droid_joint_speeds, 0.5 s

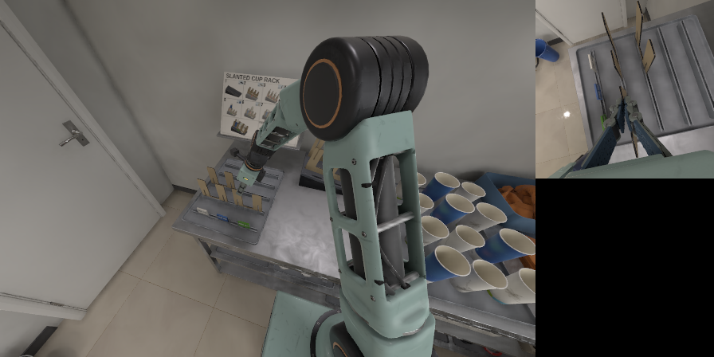R joints -35 32 4 106 30 31 -75, 409 401 998, 1 38 -93, 100 -3 0, 3. Torso joints 434. Base. Head 17 47. Camera -4 158 1570, 65 20 -73, 29 -96 0

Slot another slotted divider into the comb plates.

[0.04, -0.20, -0.07, 0.00, -0.05, 0.18, 0.13, 1.00, 0.000, 0.000, 0.000, 0.000, 0.00, 0.00]
